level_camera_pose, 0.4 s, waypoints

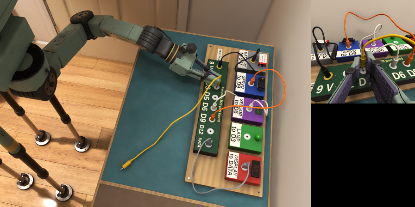R 184 848 563, 86 37 -35, -38 1 -93, 11. Base. Camera 1786, -1 88 48, 100 1 0
R546712391586537465462501407011 B500500500

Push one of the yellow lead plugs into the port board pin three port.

R546713391586537465464496407000
